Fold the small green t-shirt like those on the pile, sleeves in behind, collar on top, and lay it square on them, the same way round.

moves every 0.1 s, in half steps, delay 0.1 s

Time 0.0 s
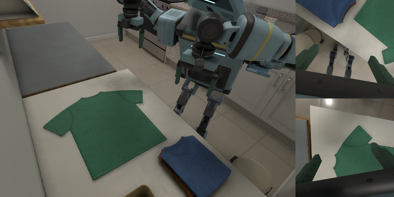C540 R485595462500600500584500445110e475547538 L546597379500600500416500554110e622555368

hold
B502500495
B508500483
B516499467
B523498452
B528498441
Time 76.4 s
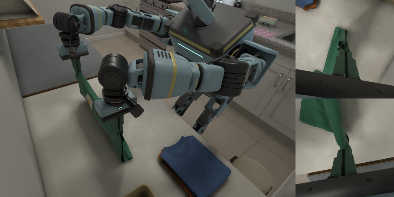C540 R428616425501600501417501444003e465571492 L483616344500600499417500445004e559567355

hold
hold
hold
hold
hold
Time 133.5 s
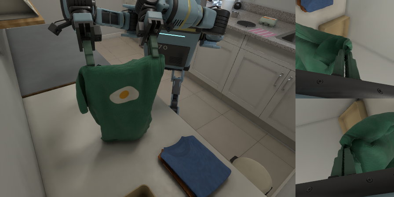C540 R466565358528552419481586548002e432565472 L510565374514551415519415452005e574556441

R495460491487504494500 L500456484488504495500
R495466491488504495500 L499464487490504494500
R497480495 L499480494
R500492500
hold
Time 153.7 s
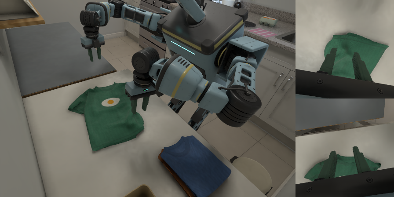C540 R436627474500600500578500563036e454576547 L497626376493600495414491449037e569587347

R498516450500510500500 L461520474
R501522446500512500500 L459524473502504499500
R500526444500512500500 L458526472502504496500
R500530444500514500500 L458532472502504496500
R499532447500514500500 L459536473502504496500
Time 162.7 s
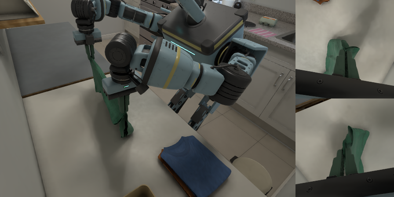C540 R440604443500600500586500550006e455562518 L487604359499600500414499448003e563568354

R505444497 L519444500502496499500e514454508
R503442498501496502500 L519442500e515452510
R505444497501494502500 L520442502499498498500
R503446498500496500500 L518444503499498498500
R503448498500496500500 L515448502500496500500
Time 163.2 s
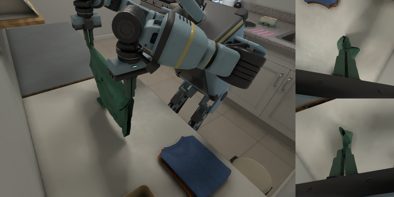C540 R441590442500600500585500553006e457557515 L492590359500600500416500446003e566559356

R502450496 L514452501
R502454496500498500500 L514452501500498500500
R502458499500496500500 L513456502
R502462499 L511460503499498498500
R501464497 L511466503
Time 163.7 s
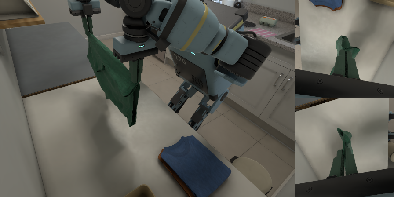C540 R442576441500600500583500556006e461551511 L496576360500600501417500444003e567553358

R499470498501498502500 L510470501498498501500
R500484500 L504484500
R500494500 L502494499
hold
R498500501
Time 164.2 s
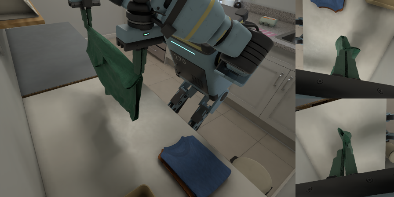C540 R442570441500600500582500557006e463548508 L498570360500600500418500443003e567550360

hold
hold
hold
hold
hold
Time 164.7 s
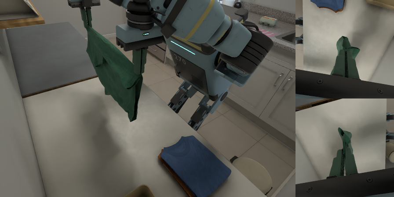C540 R442570441500600500582500557006e463548508 L498570360500600500418500443003e567550360

hold
hold
hold
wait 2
R506506506 L506506503
R512514509 L512514509
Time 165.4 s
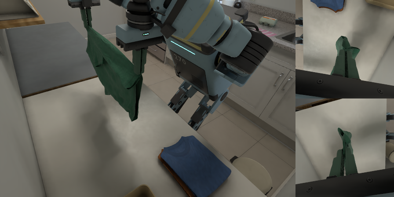C540 R442570441500600500582500557006e463548508 L498570360500600500418500443003e567550360

R513518511 L516518511
R516518511 L516518511
R519520512 L519520512
R520522514 L520522514
R521524516 L520524514
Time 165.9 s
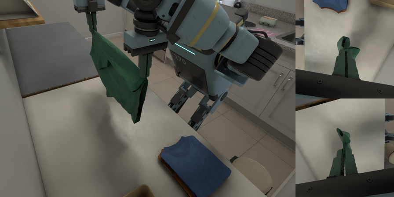C540 R447576445499600500582501557006e460551515 L503576364499600500418499443003e573553355

R521526516 L523526515e524506486
R522528517 L525528515
R524528516 L524528516
R526528517 L526530517
R526530520 L526530517
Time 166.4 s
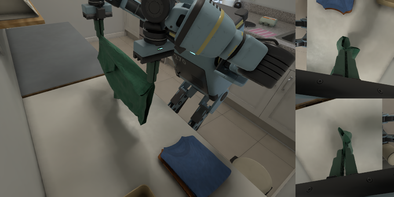C540 R453583448499600500582501557006e459553521 L509583368500600500418499443003e578555351

R526532520 L526530517
R527532519 L527532519
R527532519 L528532520502500499500
R527532519 L528532520
R528532520 L527532519
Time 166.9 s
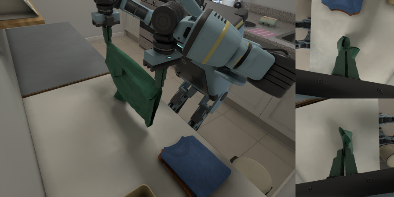C540 R460591453499600500582501557006e457557528 L516591373500600500418500443003e585559347

R528532520e499506522 L527532519
R527532521e499506522 L527532519
R527532519e498510520 L528532520
R526532520e497514518 L527532519
R526532520502500499500e498512515 L526530517
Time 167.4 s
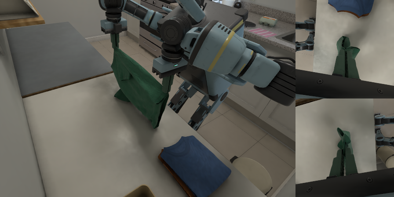C540 R468601459499600500582501557006e456560535 L524601378500600500418500443003e591564344

R525528518e499506514 L526528517
R524528516 L524528516
R524526516 L523526515
R521526516 L523526515
R518524515 L521524516e513500499
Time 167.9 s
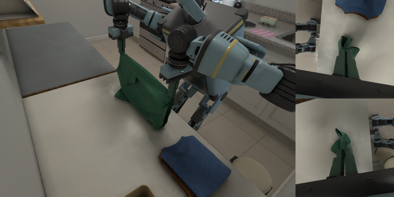C540 R475609464500600500582500557006e456563538 L531609383500600500418500443003e595567342

R520522514 L520522514e512504497
R517520513 L519520512e511504498
R516520511 L518520510e508508498
R516518511 L515516510e508506498
R512514509 L512514509
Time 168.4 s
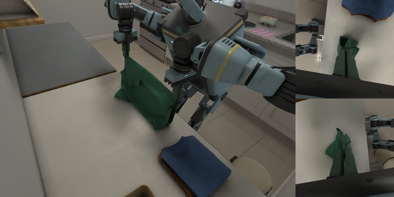C540 R479614467500600500582500557006e455564540 L535614386500600500418500443003e598568342

R506508506 L508508505
hold
L500500500
R500500500
hold
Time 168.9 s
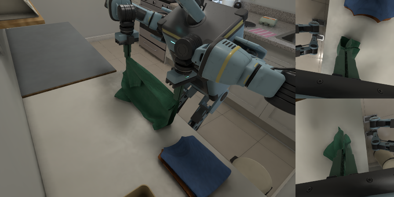C540 R481615468500600500582500557006e455565541 L536615387500600500418500443003e599568341

hold
hold
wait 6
R495506499503500498500 L495506496501500497500
R490512494504500495500 L490514492503500494500
R485516490505500492500 L487518489505500492500
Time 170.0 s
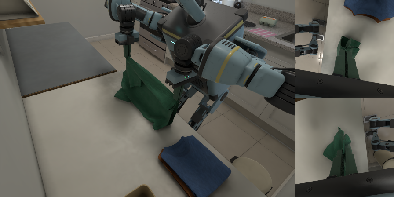C540 R480616467501600501582499557006e455565540 L536616387501600500418501443003e598568341

R485518490505500492500 L487516489505500492500
R485518490507500491500 L486518488507500491500
R482520490507500491500 L486520488507500491500
R481522488507500491500 L483522487506500490500
R481522488508500490500 L482522485507500489500
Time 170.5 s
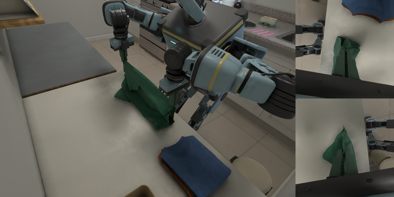C540 R476621465509599506582489556006e453569537 L532621384508599506418510444003e594572341

R478524487507500489500 L482522485507500489500
R478524487507500489500 L482524485507500489500
R478526487507500489500 L479526484507500489500
R477526485509500488500 L478528483507500489500
R476526484510500489500 L478526483507500489500
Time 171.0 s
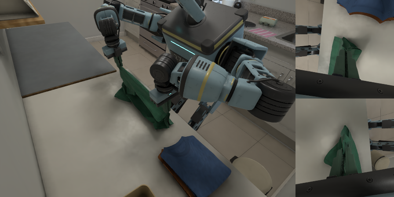C540 R470628461521597514580475555006e451575529 L526628379520597514420525445003e585577342

R479528484508500490500 L478526483509500488500
R477528485507500489500 L478528483509500488500
R476528486509500488500 L479528484507500489500
R477526485509500488500 L479526484507500489500
R477526485507498489500 L480526482507500489500
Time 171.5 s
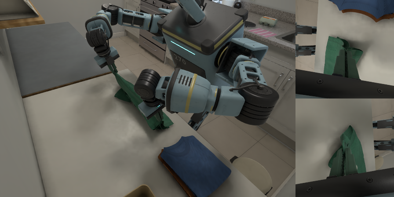C540 R464635457531593521577463552005e451579523 L520635375530593521423537447003e578581343

R479526484508498490500 L480526482507500489500e468510512
R477524485508500490500 L479524484507500489500
R478524487507500491500 L480524486506500490500
R478524487505500492500 L482524485505500492500
R481522488506500494500 L482520485503500494500
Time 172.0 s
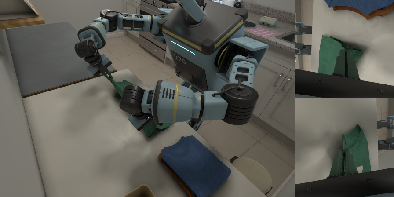C540 R458642452541587528571451550005e451585511 L514642371541587528428549451003e567586348

R484520489506500494500 L483520487503500494500
R484518489504500495500 L484518489503500494500
R484516489504500495500 L486518488503500494500
R486516492504500495500 L487516489504500495500
R489514493504500495500 L490512492504500495500
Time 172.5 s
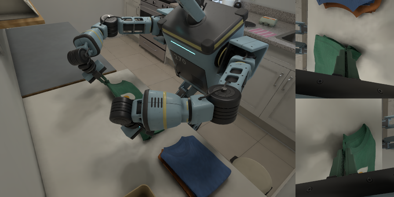C540 R454647449545583531569445547005e452589505 L510647368545583531432555452003e561590351

L495506496
L499502498
hold
R498500501
hold
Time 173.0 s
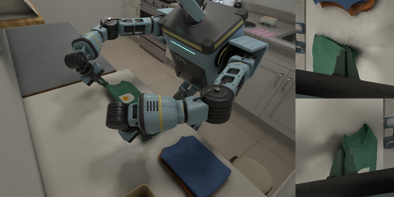C540 R452649448547582533568443546005e453591502 L508649367547582533433557453003e559591353

hold
hold
R505494504498500501500 L504494502498500501500
R509488507498500504500 L509488507498502504500
R511484510496500505500 L511484507496500505500
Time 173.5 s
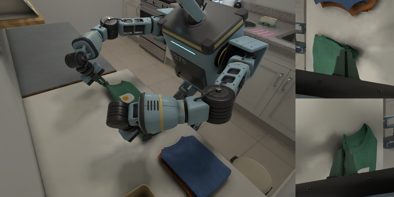C540 R453648449546583532569444547005e453590504 L509648367546583532432556453003e560590352

R512482509496498505500 L514484508496500505500
R513480511497500506500 L515482510494500506500
R516480511497500506500 L517480509494500506500
R517478513495500508500 L518478510495500508500
R517478513495500508500 L519478512495500508500
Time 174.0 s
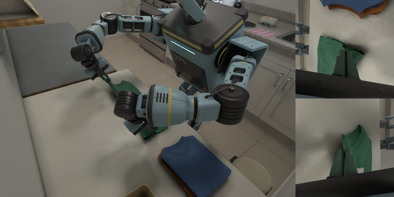C540 R457643451541587528572450549005e451585511 L513643370541587528428549451003e567586348

R517476513495500508500e498474532 L519476512495500508500
R518476515495500508500 L520476514495500508500
R521474516495500508500 L522476513493500509500
R521474516493500509500 L522474513493500509500
R521474516493500509500 L523474515493500509500e532476491
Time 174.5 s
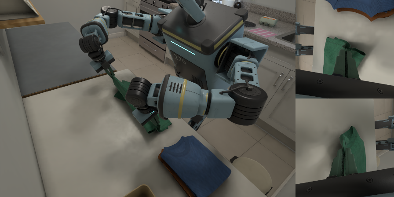C540 R462637455535591524575458551005e451580518 L518637373534591524425542448003e574583345

R521474516493500509500 L524474516493500509500
R522470517494500510500 L524472516493500509500
R522468517494500510500 L524468516493500509500
R523468515494500510500 L523466515493500509500
R523468515493500509500 L523468515493500509500
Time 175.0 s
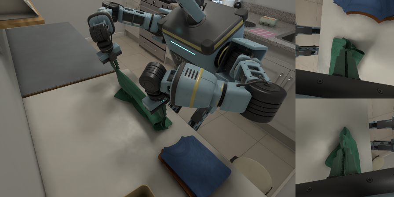C540 R469628459525595518579469554005e451574527 L525628378525595517421531446003e584576342

R522468517493500509500 L523470515493500509500
R522472517493500509500 L524472516493500509500
R521476516495498508500 L522476517495500508500
R521480516495500508500 L523482515495500508500
R521486516495500508500 L522486513495500508500
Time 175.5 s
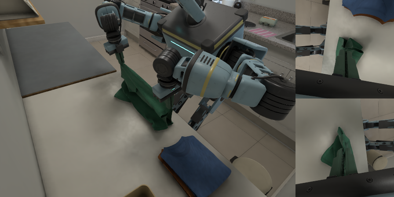C540 R475621464517598512581479555005e453570534 L531621382517598512419521445003e591573341

R521492516495500508500 L523492515495500508500
R521496516497500506500 L521496516494500506500e521486499
R521498516497500506500 L521498516496500505500e519486500
R521500516497500506500 L520498514496500505500e518494499
R520500514498500504500 L522500513496500505500
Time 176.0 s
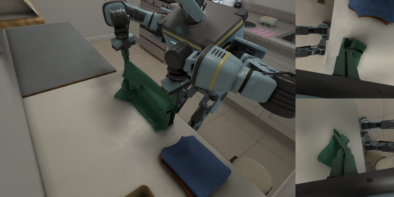C540 R480620467511599508582486556005e454569538 L536620386512599508418514444003e595571341

R517498513498500504500 L519500512498500504500
R514500512498500504500 L515500510498500504500
R510500508 L510500506
hold
L500500500
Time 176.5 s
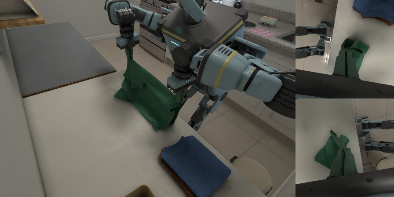C540 R484620470509599506582489556005e454568540 L540620389508599506418510444003e599571341

hold
hold
hold
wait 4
R495506496502500499500 L495504496501500497500
R489512493502500496500 L490510492502500496500
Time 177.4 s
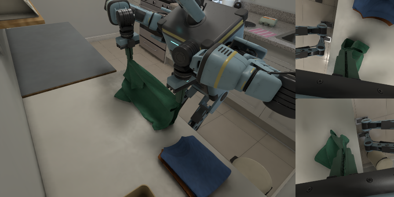C540 R484620470509599506582489556005e454568540 L540620389509599506418510444003e598571341

R486516492504500495500 L488516491503500494500
R485516490504500495500 L487518489503500494500
R485518490506500494500 L486518488505500492500
R484520489506500494500 L486518488506500494500
R481520488505500492500e496508486 L483520487505500492500
